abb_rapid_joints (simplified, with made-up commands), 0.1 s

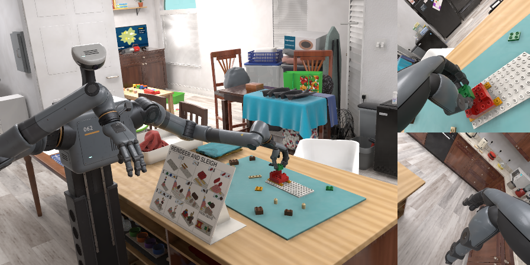R joints 75 67 -39 115 -108 97 -121, 496 -102 408, 0 0 -100, 100 0 0, 96, tips 17 -13 122, 29 106 123, 6 107 125, -18 107 121. L joints -18 55 20 88 23 -74 69, 350 746 100, -1 0 -100, -12 -99 0, 26, tips 17 -26 123, 25 -68 124, 6 -68 124, -13 -42 57. Torso joints 756. Base. Camera 1560 -649 862, -76 58 -30, 63 78 -8
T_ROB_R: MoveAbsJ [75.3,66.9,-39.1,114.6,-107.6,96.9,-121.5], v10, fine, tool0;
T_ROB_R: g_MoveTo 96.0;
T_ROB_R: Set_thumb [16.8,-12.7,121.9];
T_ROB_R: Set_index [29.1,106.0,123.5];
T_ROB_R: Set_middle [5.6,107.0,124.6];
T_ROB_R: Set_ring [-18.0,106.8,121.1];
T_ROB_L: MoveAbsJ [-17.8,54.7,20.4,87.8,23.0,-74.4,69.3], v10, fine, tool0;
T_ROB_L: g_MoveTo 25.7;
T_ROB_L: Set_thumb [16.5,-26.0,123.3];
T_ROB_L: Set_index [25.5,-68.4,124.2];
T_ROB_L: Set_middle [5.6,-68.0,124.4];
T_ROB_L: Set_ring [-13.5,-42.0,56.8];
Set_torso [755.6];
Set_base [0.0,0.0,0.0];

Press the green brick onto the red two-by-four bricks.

T_ROB_L: MoveAbsJ [-17.0,54.4,19.5,87.0,22.4,-73.6,69.7], v60, fine, tool0;
T_ROB_L: g_MoveTo 11.0;
T_ROB_L: Set_thumb [19.8,-53.1,113.6];
T_ROB_L: Set_index [24.5,-54.0,120.4];
T_ROB_L: Set_middle [5.6,-53.4,118.6];
T_ROB_L: Set_ring [-13.2,-41.3,57.2];
